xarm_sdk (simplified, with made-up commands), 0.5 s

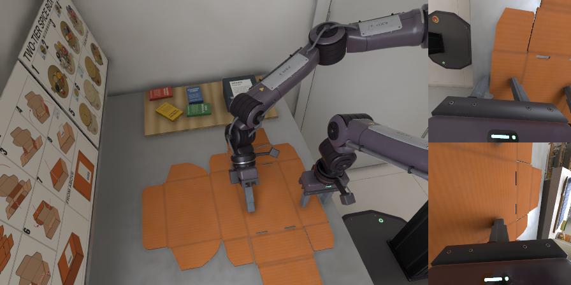R 615 -45 875, 0 67 -74, -1 74 67, 0. L 436 -30 876, 7 1 -100, 100 1 7, 50. Base. Camera 748 373 1653, -7 -65 -75, -99 16 -5
right.set_servo_cartesian([615.3, -44.9, 875.2, 137.8, 0.1, -179.5])
right.set_gripper_position(0)
left.set_servo_cartesian([436.2, -30.3, 875.6, 175.9, -0.3, 90.6])
left.set_gripper_position(387)
base.move(0.0, 0.0, 0.0)

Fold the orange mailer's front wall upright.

right.set_servo_cartesian([614.2, -45.6, 862.3, 139.0, -0.2, -179.7])
right.set_gripper_position(2)
left.set_servo_cartesian([449.7, -29.8, 871.8, 176.0, -0.3, 90.6])
base.move(-0.1, -0.1, 0.0)
